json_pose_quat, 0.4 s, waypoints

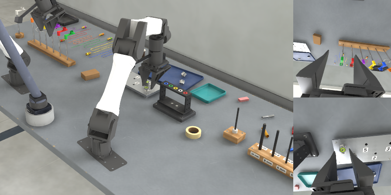R 429 -101 43, 1 1 -100, -18 98 1, 40. L 215 318 189, 32 -1 -95, 1 100 -1, 75. Camera -579 -1245 885, 57 65 -51, 76 -65 3
{"right": {"position": [0.429, -0.101, 0.043], "rotation": [0.006, -0.090, 0.996, 0.005], "gripper": 0.040}, "left": {"position": [0.215, 0.318, 0.189], "rotation": [0.162, 0.002, 0.987, -0.005], "gripper": 0.075}}

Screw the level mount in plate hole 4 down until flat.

{"right": {"position": [0.429, -0.099, 0.041], "rotation": [0.003, -0.467, 0.884, 0.003]}, "left": {"rotation": [0.162, 0.001, 0.987, -0.004]}}
